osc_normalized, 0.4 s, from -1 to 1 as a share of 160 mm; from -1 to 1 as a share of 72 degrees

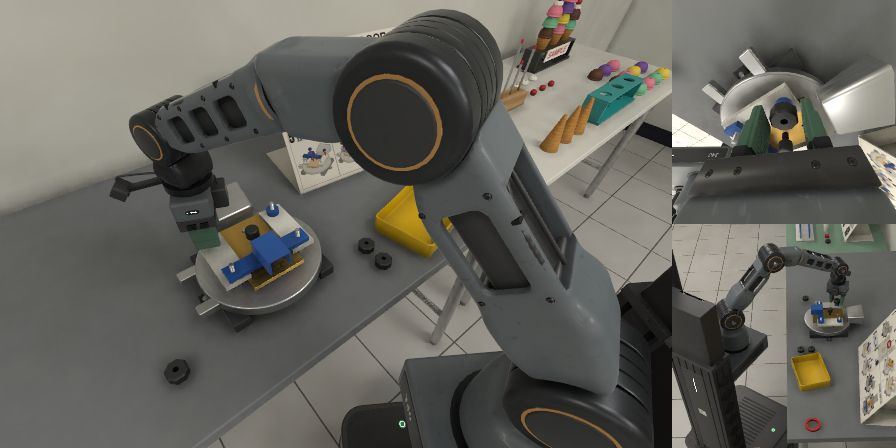R 483 -311 101, 0 0 -100, 18 -98 1, 40. Base. Camera 311 108 529, -8 -70 -71, -100 9 2

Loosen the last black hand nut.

[-0.002, -0.001, -0.007, 0.000, 0.000, 0.000, 0.99, 0.000, 0.000, 0.000]
